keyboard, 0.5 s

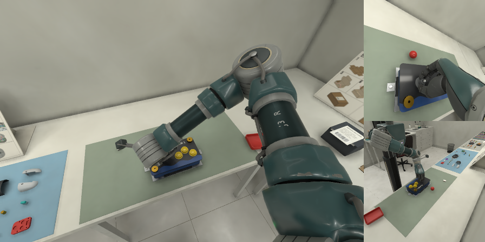R -76 544 334, 0 100 0, 21 0 98, 13, tips 15 32 124, 24 60 126, 6 60 125, -10 40 66, -22 39 59. Base. Head -20 46. Camera 611, 0 72 70, 100 0 0

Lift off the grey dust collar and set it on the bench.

> x13 thumb 0 8 -3 index -1 -6 -2 middle 0 -3 -1 ring 0 0 -1 little 1 0 -2
